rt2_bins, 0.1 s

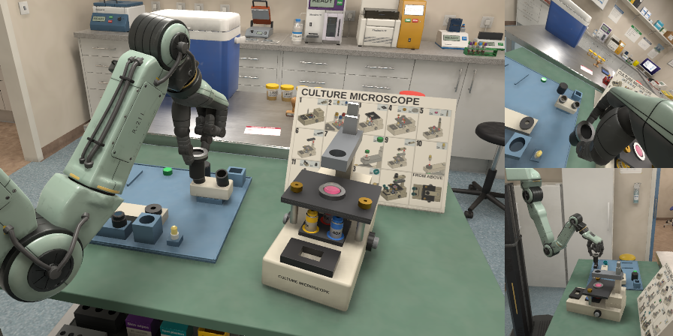R 493 -273 232, 1 1 -100, 90 -43 0, 24, tips 20 26 149, 20 85 150, 9 54 76, -13 52 67. Camera -233 -367 561, 89 -2 -45, -1 -100 3

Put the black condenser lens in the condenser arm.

0 127 110 136 127 127 119 235 128 128 128 128 128 128 128 128 128 128 128 128
